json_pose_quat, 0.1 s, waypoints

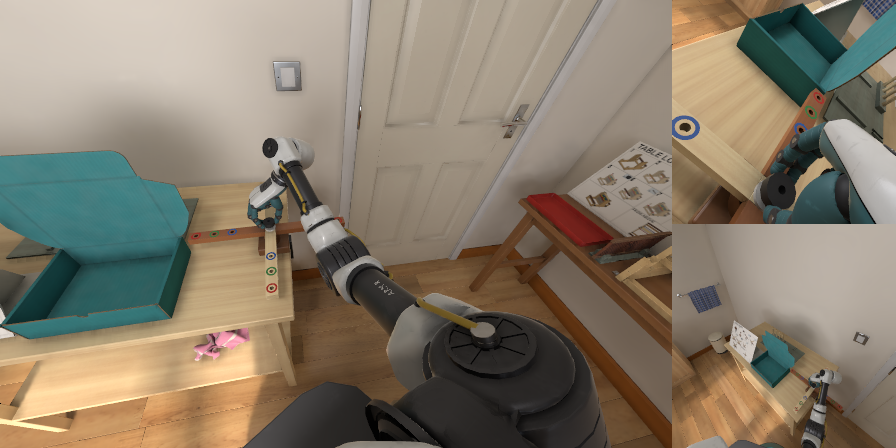R 602 -254 108, 0 -1 -100, 36 93 -1, 25, tips 14 27 124, 24 67 125, 6 67 125, -10 40 61, -21 39 55. Base. Head -40 42. Camera 84 -58 622, 53 -47 -70, -64 -77 3
{"arm": {"position": [0.602, -0.254, 0.108], "rotation": [0.000, 0.183, 0.983, -0.003], "gripper": 0.025, "thumb": [0.014, 0.027, 0.124], "index": [0.024, 0.067, 0.125], "middle": [0.006, 0.067, 0.125], "ring": [-0.010, 0.040, 0.061], "little": [-0.021, 0.039, 0.055]}, "base": [0.000, 0.000, 0.000], "head": [-0.696, 0.734]}

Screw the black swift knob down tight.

{"arm": {"rotation": [-0.001, 0.411, 0.911, -0.002], "gripper": 0.011, "thumb": [0.017, 0.045, 0.119], "index": [0.022, 0.057, 0.122], "middle": [0.006, 0.059, 0.122], "ring": [-0.010, 0.040, 0.060], "little": [-0.021, 0.039, 0.053]}, "base": [0.000, 0.001, 0.000], "head": [-0.695, 0.733]}
